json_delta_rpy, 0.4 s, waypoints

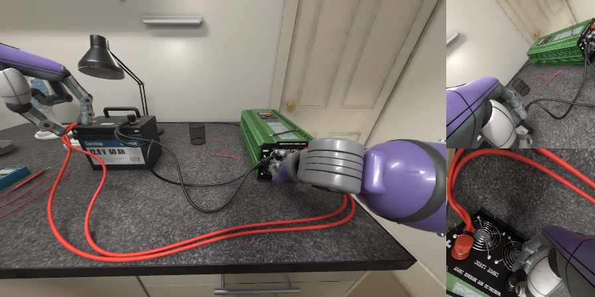R 576 -169 118, 100 2 0, 0 2 -100, 12, tips 6 33 123, 24 57 124, 6 63 125, -10 42 56. L 456 271 263, 20 0 -98, -89 42 -18, 24, tips 15 -28 124, 24 -66 125, 6 -67 126, -10 -40 66. Base. Head 0 29. Camera 201 -1 349, 88 0 -48, 0 -100 0

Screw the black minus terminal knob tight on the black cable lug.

{"right": {"position": {"x": -0.2, "y": 0.0, "z": 0.2}, "rotation": {"roll": 4.9, "pitch": -0.1, "yaw": 0.1}, "grip": 0.00, "thumb": {"thumb_x": 18.4, "thumb_y": 19.7, "thumb_z": -6.3}, "index": {"index_x": -2.0, "index_y": -4.0, "index_z": -1.5}, "middle": {"middle_x": -0.7, "middle_y": -12.8, "middle_z": -5.5}, "ring": {"ring_x": 0.0, "ring_y": -0.3, "ring_z": 0.0}}, "left": {"position": {"x": 0.1, "y": 0.8, "z": -0.2}, "rotation": {"roll": 0.1, "pitch": -0.2, "yaw": 0.4}, "thumb": {"thumb_x": 0.2, "thumb_y": -0.2, "thumb_z": 0.0}, "middle": {"middle_x": 0.3, "middle_y": -0.3, "middle_z": -0.1}, "ring": {"ring_x": 0.0, "ring_y": 0.4, "ring_z": -0.7}}, "base": {"forward": -0.1, "left": 0.0, "turn_left": 0.0}}
